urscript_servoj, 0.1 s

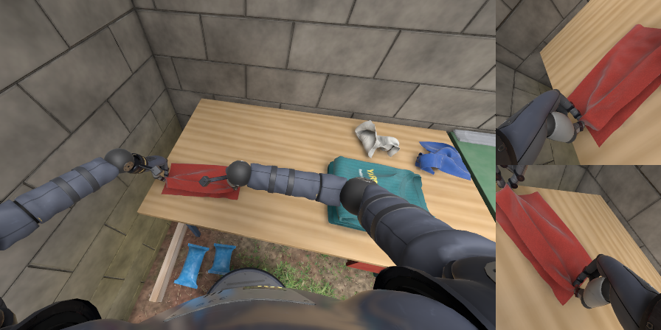R joints 45 16 -79 93 21 -77 68, 478 17 842, -14 -2 -99, 98 14 -15, 0, tips 10 42 122, 17 53 124, 7 45 63, -10 43 56, -22 42 51. L joints 44 54 -67 88 57 -45 15, 542 293 844, -14 5 -99, -92 37 15, 0, tips 14 -43 122, 17 -53 125, 7 -45 63, -10 -43 56, -22 -42 51. Torso joints 795. Base. Head -5 55. Camera 122 -6 1496, 57 -5 -82, -9 -100 0
servoj([0.7846, 0.2876, -1.3754, 1.6291, 0.3598, -1.3488, 1.1873]) # right
rq_move(255) # right
set_thumb([0.010, 0.042, 0.122]) # right
set_index([0.017, 0.053, 0.124]) # right
set_middle([0.007, 0.045, 0.063]) # right
set_ring([-0.010, 0.043, 0.056]) # right
set_little([-0.022, 0.042, 0.051]) # right
servoj([0.7611, 0.9379, -1.1735, 1.5390, 0.9951, -0.7935, 0.2538]) # left
rq_move(255) # left
set_thumb([0.014, -0.043, 0.122]) # left
set_index([0.017, -0.053, 0.125]) # left
set_middle([0.007, -0.045, 0.063]) # left
set_ring([-0.010, -0.043, 0.056]) # left
set_little([-0.022, -0.042, 0.051]) # left
set_torso([0.795])
set_base([0.000, 0.000, 0.0000])
set_head([-0.0875, 0.9604])

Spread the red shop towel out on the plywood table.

servoj([0.7754, 0.2831, -1.3781, 1.6219, 0.3583, -1.3448, 1.1892]) # right
set_thumb([0.019, 0.068, 0.109]) # right
set_index([0.022, 0.026, 0.110]) # right
set_middle([0.006, 0.045, 0.063]) # right
set_ring([-0.011, 0.043, 0.056]) # right
set_little([-0.021, 0.041, 0.052]) # right
servoj([0.7703, 0.9250, -1.1796, 1.5218, 1.0072, -0.8197, 0.2430]) # left
set_thumb([0.019, -0.068, 0.109]) # left
set_index([0.022, -0.025, 0.109]) # left
set_base([0.000, 0.000, -0.0003])
set_head([-0.0852, 0.9599])
